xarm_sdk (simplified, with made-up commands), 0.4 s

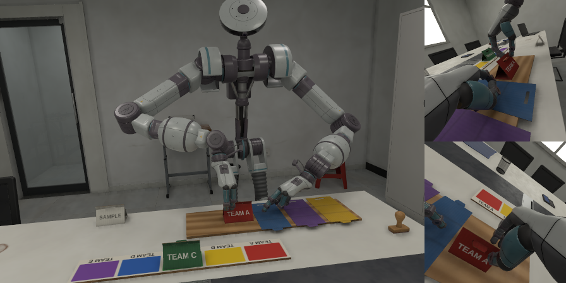R 526 -219 82, -12 1 -99, 99 -6 -12, 21, tips 21 37 153, 30 78 155, 6 79 155. L 502 -3 15, -14 -39 -91, -58 77 -25, 0, tips 44 -96 117, 40 -136 149, 7 -50 81. Base. Camera 1549 -427 564, -97 15 -21, 16 99 -6
right.set_servo_cartesian([525.7, -219.0, 82.2, -172.9, -0.2, 86.4])
right.set_gripper_position(151)
right.move_thumb(21.3, 36.7, 153.3)
right.move_index(29.8, 78.1, 154.9)
right.move_middle(5.9, 78.5, 154.7)
left.set_servo_cartesian([502.2, -2.7, 14.7, -164.8, -19.6, -148.1])
left.set_gripper_position(0)
left.move_thumb(44.1, -96.2, 117.1)
left.move_index(39.7, -135.9, 149.4)
left.move_middle(7.3, -50.4, 80.6)
base.move(0.0, 0.0, 0.0)

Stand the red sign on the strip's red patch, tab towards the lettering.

right.set_servo_cartesian([525.7, -219.0, 81.2, -172.9, -0.2, 85.9])
right.set_gripper_position(114)
right.move_thumb(21.8, 37.8, 153.8)
right.move_index(29.8, 77.4, 155.3)
right.move_middle(5.9, 78.2, 154.7)
left.set_servo_cartesian([507.4, 66.6, 14.6, -164.8, -19.6, -147.6])
left.move_thumb(44.1, -96.2, 117.0)
left.move_index(39.7, -136.0, 149.3)
left.move_middle(7.3, -50.4, 80.5)
base.move(-0.1, 0.0, 0.0)
